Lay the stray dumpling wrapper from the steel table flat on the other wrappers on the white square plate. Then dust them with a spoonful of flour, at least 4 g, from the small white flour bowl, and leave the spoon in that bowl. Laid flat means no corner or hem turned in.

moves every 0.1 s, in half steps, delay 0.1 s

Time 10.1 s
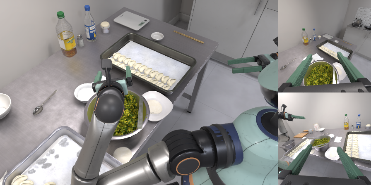C548 R594649418403525507515534593080e673696386 L486629388496537593598483511080e469669303

hold
R500506500 L500504500
R500518500e500518500 L500518500e500518500
R500532500e499534502 L500534500e500534500
R500546500e501544498 L500546500e503546499
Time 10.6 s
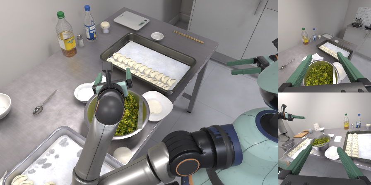C548 R595652418403525507515534593080e673698386 L486632388496537593598483511080e470671303

R500550500e501546492 L500550500e505550498
R500546500e500544494 L500546500e504548500
R500540500e500540500 L500540500e500540500
R500540500e499540502 L500540500e500540500
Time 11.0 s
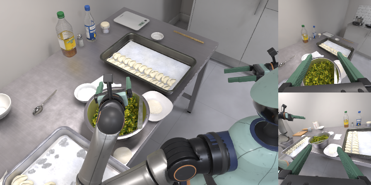C548 R594662418403525507515534593080e673708385 L486642388496537593598483511080e470681303

R500538500e499538502 L500538500e498538499
R500532500e500534506 L500532500e495530502
R500518500e500524513 L500518500e492516504
hold
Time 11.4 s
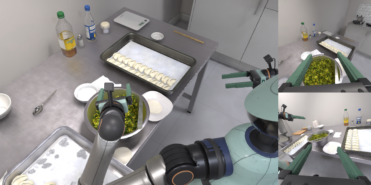C548 R594670418403525507515534593080e673716385 L486650388496537593598482511080e470689303

hold
hold
hold
hold
Re520492497
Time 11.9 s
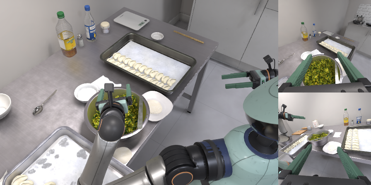C548 R594670418403525507515534593080e673717386 L486650388496537593598483511080e469690303

Re553476494
R500500500e571464492
Re574458491
Re570454490
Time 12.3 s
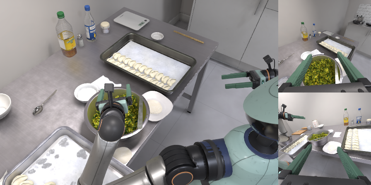C548 R594670418403525507515534593080e683713386 L486650388496537593598483511080e469690303

Re564450489
Re559446490
Re555444490
Re548444490
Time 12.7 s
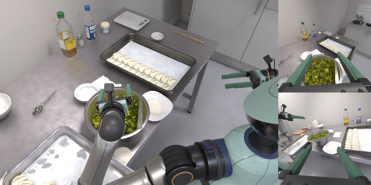C548 R594670418403525507515534593080e697702384 L486650388496537593598483511080e469690303

Re540444491
Re535444492
Re531446492
R500498500e526448493
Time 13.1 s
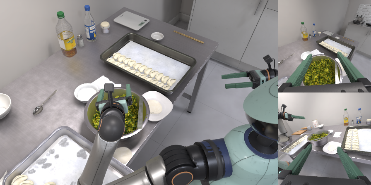C548 R594670418403525507515534593080e706689382 L486650388496537593598483511080e469690303

Re522452493
Re517458494
R497504497498500499500e509464499
R478516485488502498500e498482510
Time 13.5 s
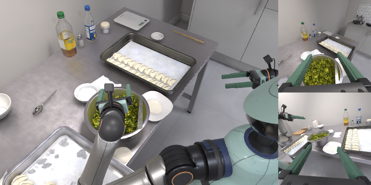C548 R594670418403525507515534593080e711679380 L486650388496537593598483511080e469690303

R455530471478504496500
R441538459470506495500
R436542453464508493500
R433544452462508492500
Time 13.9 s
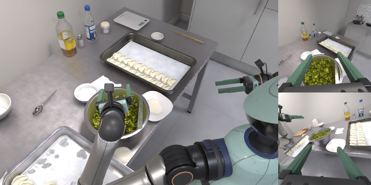C548 R586676412404528505519547586080e708677385 L486650388496537593598483511080e469690303

R433544452462508492500
R435542450464508493500
R435540450464508493500
R433542450462506492500
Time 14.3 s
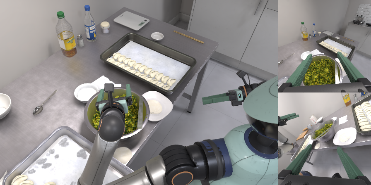C548 R571685401406535502526567569080e697682396 L486650388496537593598483511080e469690303

R431542449462506492500
R433540450465508491500
R434540448463508491500
R434538448462508492500e411552505
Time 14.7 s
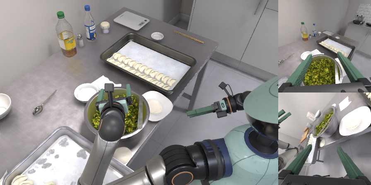C548 R556694390409540495534582547080e678694404 L486650388496537593598483511080e469690303

R430538446464508493500e410550496
R427542445467508492500e405550486
R422544446469508491500e404548477
R421546449476508489500e402540472
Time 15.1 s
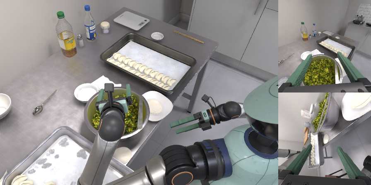C548 R541703378411544489541589521080e657706403 L486650388496537593598483511080e469690303

R419546453485508488500e405530469
R419546459493506489500e407518468
R423544465498506489500e415500477
R436536472502504490500e429494484
